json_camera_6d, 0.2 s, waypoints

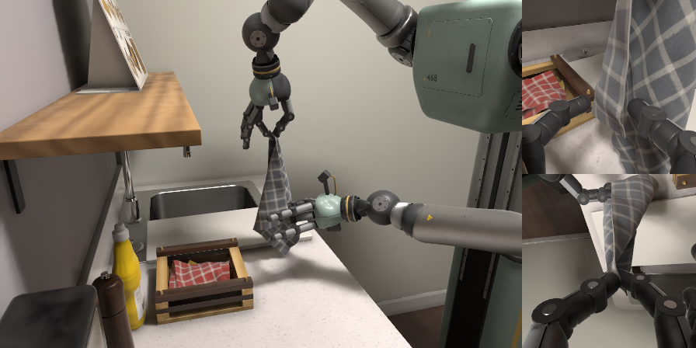R 37 -100 896, 16 78 60, -97 22 -3, 0, tips 0 1 142, 23 78 145, 0 11 149, -23 78 145. L 58 91 926, -89 7 44, 40 -30 86, 33, tips 0 26 145, 23 -101 131, 0 -24 146, -23 -101 131. Base. Camera 1465, -1 -94 -33
{"right": {"position": [0.037, -0.100, 0.896], "rotation": [0.159, 0.579, -0.800, -0.975, 0.222, -0.034], "gripper": 0.000, "thumb": [0.000, 0.001, 0.142], "index": [0.023, 0.078, 0.145], "middle": [0.000, 0.011, 0.149], "ring": [-0.023, 0.078, 0.145]}, "left": {"position": [0.058, 0.091, 0.926], "rotation": [-0.196, -0.951, -0.238, 0.403, -0.299, 0.865], "gripper": 0.033, "thumb": [0.000, 0.026, 0.145], "index": [0.023, -0.101, 0.131], "middle": [0.000, -0.024, 0.146], "ring": [-0.023, -0.101, 0.131]}, "base": [0.000, 0.000, 0.000]}

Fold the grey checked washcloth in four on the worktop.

{"right": {"position": [0.037, -0.100, 0.896], "rotation": [0.159, 0.579, -0.799, -0.975, 0.221, -0.033], "gripper": 0.000, "thumb": [0.000, 0.023, 0.127], "index": [0.023, 0.078, 0.145], "middle": [0.000, -0.034, 0.116], "ring": [-0.023, 0.078, 0.145]}, "left": {"position": [0.058, 0.092, 0.927], "rotation": [-0.196, -0.951, -0.238, 0.403, -0.300, 0.865], "gripper": 0.033, "thumb": [0.000, 0.026, 0.145], "index": [0.023, -0.103, 0.128], "middle": [0.000, -0.024, 0.146], "ring": [-0.023, -0.102, 0.130]}, "base": [0.000, 0.000, 0.000]}
